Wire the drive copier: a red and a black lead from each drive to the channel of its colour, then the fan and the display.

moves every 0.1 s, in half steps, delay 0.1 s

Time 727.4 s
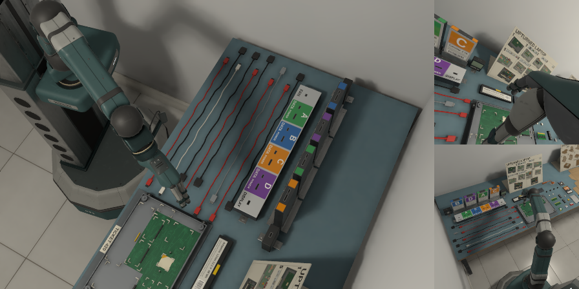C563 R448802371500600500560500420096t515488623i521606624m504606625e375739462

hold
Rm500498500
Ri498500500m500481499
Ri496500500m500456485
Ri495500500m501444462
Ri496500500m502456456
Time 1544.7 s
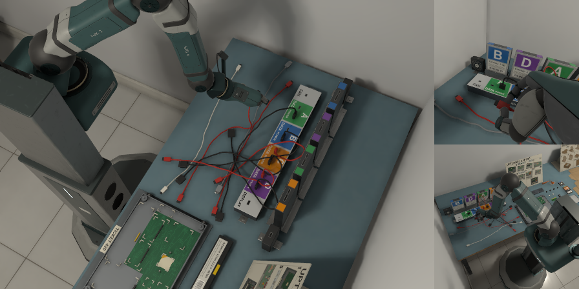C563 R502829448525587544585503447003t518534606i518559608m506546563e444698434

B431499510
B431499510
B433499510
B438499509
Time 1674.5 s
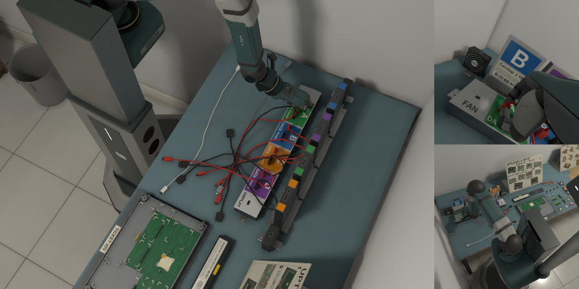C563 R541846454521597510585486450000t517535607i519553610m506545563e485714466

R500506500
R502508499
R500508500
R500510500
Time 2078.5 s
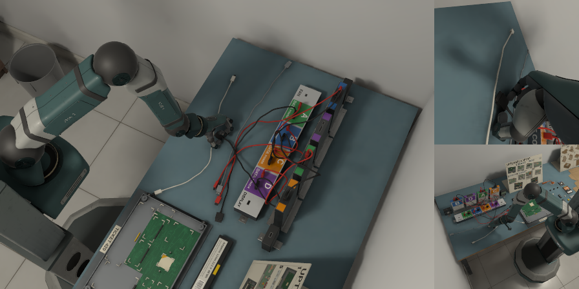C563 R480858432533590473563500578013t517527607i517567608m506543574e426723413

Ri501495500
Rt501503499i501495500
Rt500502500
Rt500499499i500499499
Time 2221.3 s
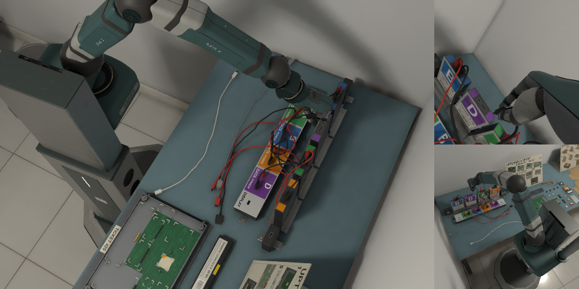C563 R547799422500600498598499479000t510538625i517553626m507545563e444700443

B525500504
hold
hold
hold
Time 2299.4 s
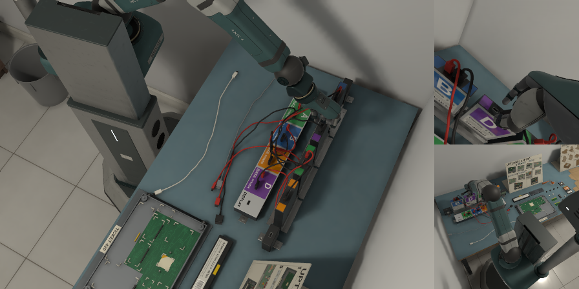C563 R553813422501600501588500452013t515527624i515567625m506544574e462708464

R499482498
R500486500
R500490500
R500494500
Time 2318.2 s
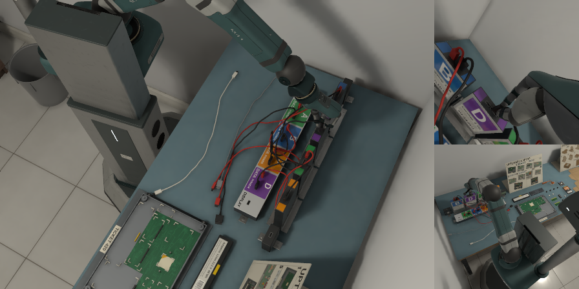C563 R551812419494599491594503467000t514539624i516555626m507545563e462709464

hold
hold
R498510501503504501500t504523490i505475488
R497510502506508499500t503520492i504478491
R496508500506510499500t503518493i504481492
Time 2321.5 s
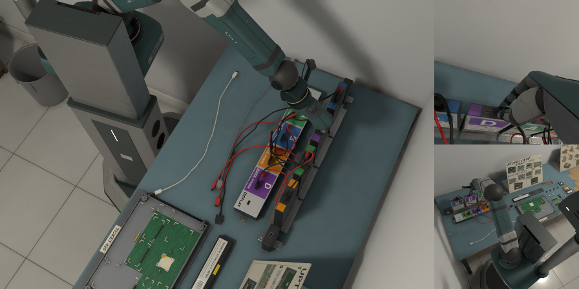C563 R550811418515596523562509422000t512538624i516555626m507545563e460708462

hold
R501498497
R501498495
R502500496
R502502499
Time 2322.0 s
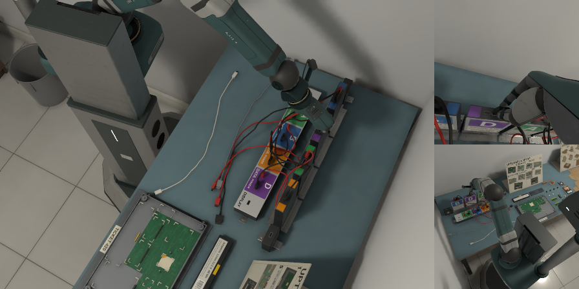C563 R551811418515596523562509422000t512538624i516555626m507545563e460708462

R500504500
R500504500
hold
hold
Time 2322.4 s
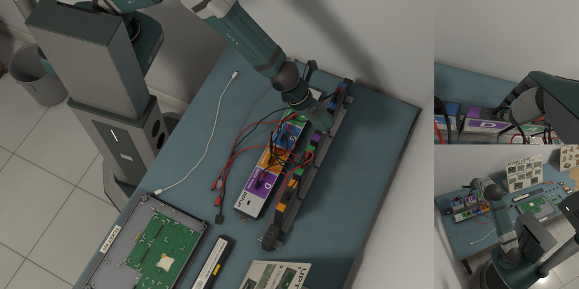C563 R551812418515596523562509422000t512538624i516555626m507545563e460708462

hold
R499500498t506525489i505475488
R498502497t506526489i505474487
R498502497498498501500i505473487
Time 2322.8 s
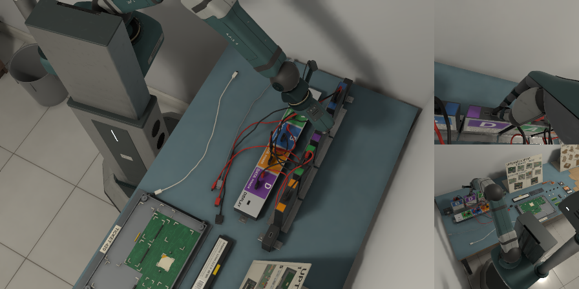C563 R551812417515596523562509422000t512538624i516555626m507545563e460708462

R499500498497494502500t506526489
R500498500497492502500
R501500502495492503500
R501500502493488504500
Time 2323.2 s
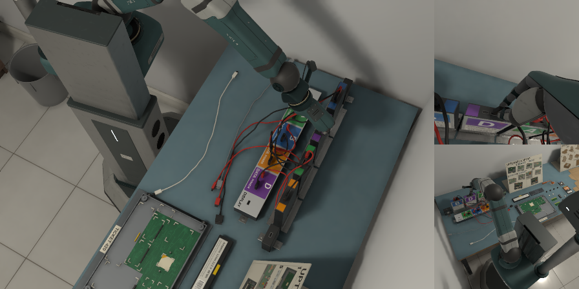C563 R550812417512597521566508425000t512538624i517554626m507545563e460708462

R501500502493486504500
R501500502495492503500
hold
hold
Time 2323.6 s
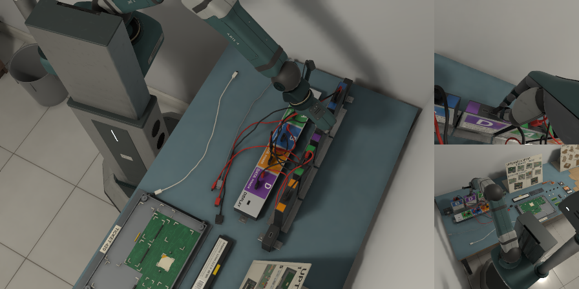C563 R550812417509598518570507429000t512538624i517554626m507545563e460709462

R499502503498496501500
R500502504495492503500
R500502504493486504500
R501504506490482506500
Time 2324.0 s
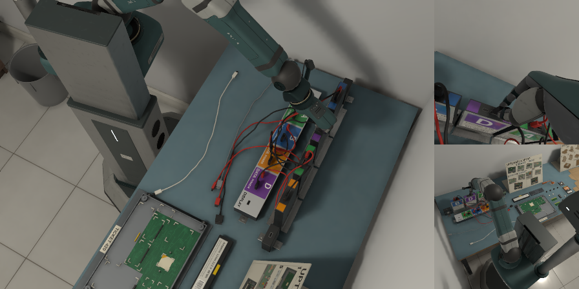C563 R550812418506599515574506433000t512539624i517554626m507545563e461709462

R501504506489480504500
R501504506489480504500
R501506506489480504500
R501506506489482504500
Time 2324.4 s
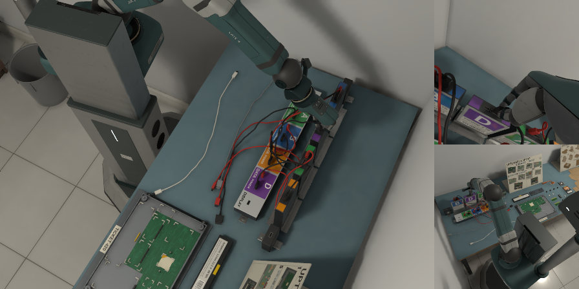C563 R551812418502600507583503444000t512539624i517554626m507545563e461708463

R500506507489484504500
R499508505490484503500
R500508504492488502500
R500510504494490501500
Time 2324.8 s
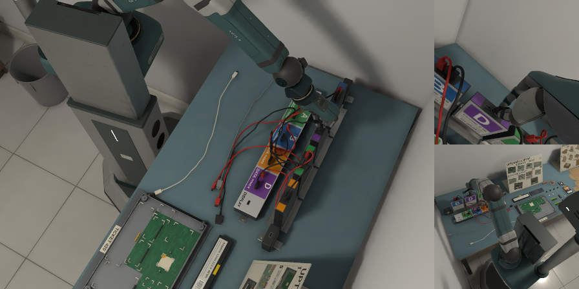C563 R551812419499600500588500453000t512539624i517554626m507545563e461708464

R499510503497494502500
hold
hold
R498506501t506524490i504475488
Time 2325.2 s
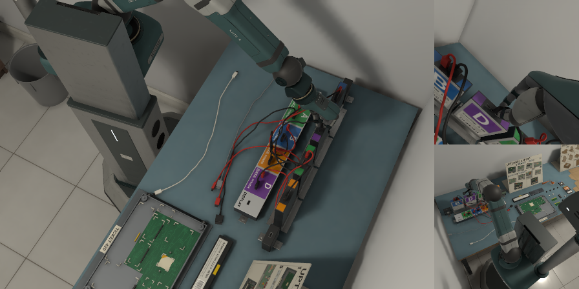C563 R551812419499600498590500456000t512539624i517554626m507545563e461708464

R498502501t506523491i504477489
R498498501503504501500t506522492i504478490
R499496498506508499500t505521492
R499496498508514498500i504479491
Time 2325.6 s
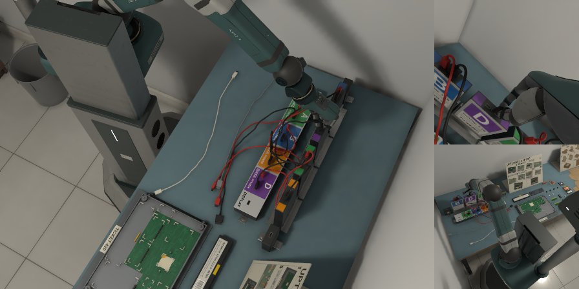C563 R551812419499600500588501453000t512538624i516555626m507545563e461708464

R499496498510516497500t506521492
R499496498512516497500t506520492
R500496496512518497500
R500498496511518496500i504480491
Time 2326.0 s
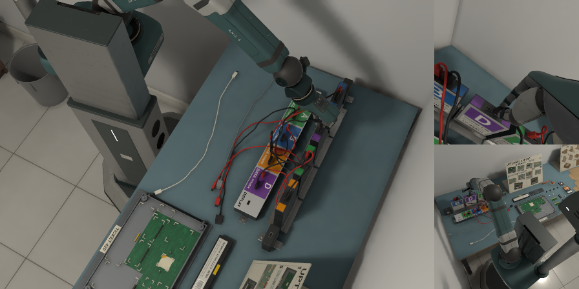C563 R551811419502600508582503443000t512538624i516555626m507545563e461708463

R498498497510516497500
R498500497510516497500
R498500497510516497500
R497500495509518495500
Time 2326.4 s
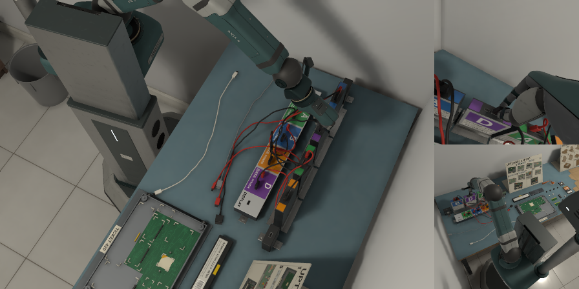C563 R551811418506599515575506434000t512538624i516554626m507545563e460708463

R497498495510518494500
R498498497509518495500
R498500497509516495500
hold
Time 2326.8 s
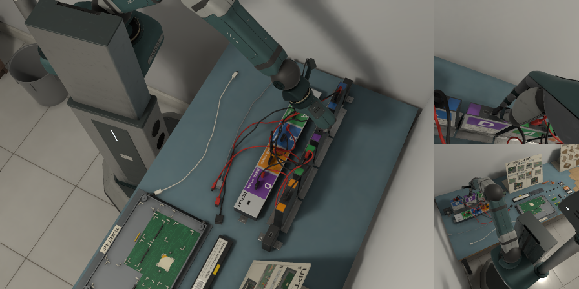C563 R551811418512597521566508425000t512538624i516554626m507545563e460708462

hold
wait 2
R500502500
hold
R500504500
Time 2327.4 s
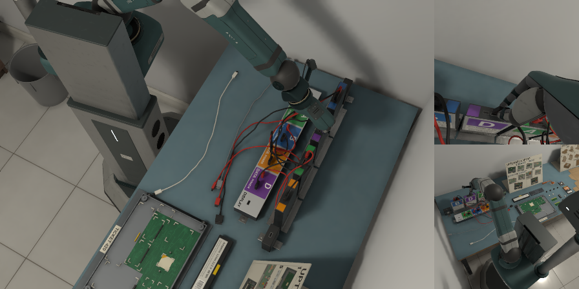C563 R551811418513597521565508424000t512538624i516554626m507545563e460708462

R500504500
R500504500
R500504500
R500504500
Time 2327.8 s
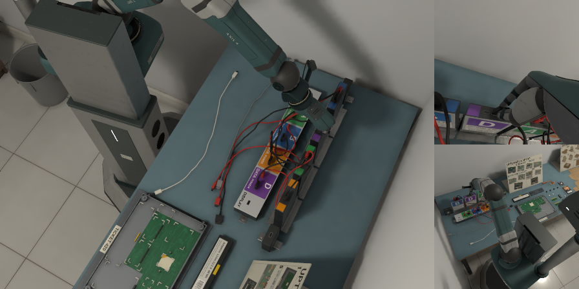C563 R551812418513597521565508425000t512538624i516554626m507545563e460708462

hold
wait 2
R499500498
hold
hold
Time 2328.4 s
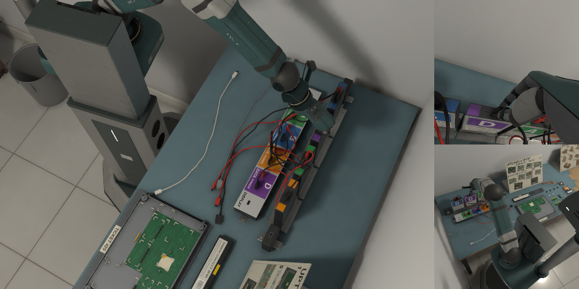C563 R551812417513597521565508424000t512538624i516554626m507545563e460709462

hold
hold
R499500498
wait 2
R500502500
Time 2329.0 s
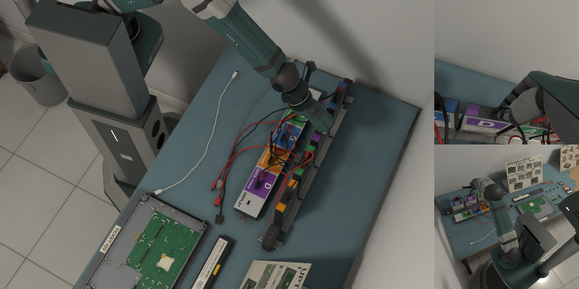C563 R550812417513597521565508424000t512538624i516554626m507545563e460709462

hold
hold
R499502498
hold
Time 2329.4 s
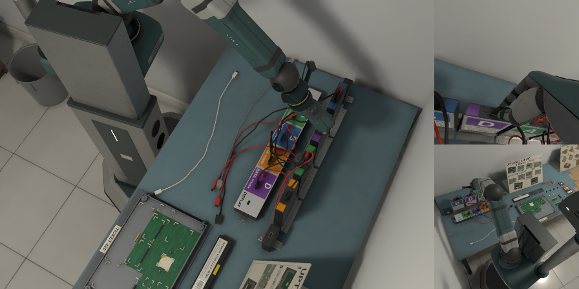C563 R550812417513597521565508424000t512538624i516554626m507545563e460709462

hold
hold
hold
R499502498
hold
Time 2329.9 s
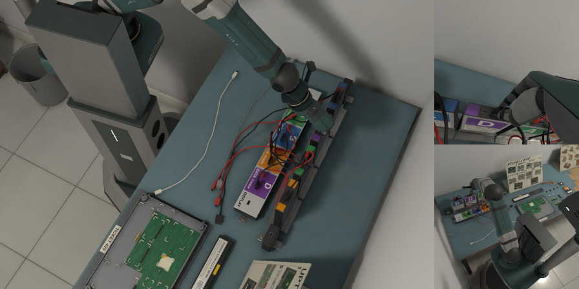C563 R550812417513597521565508424000t512538624i516554626m507545563e460709462

hold
R499502498
hold
hold
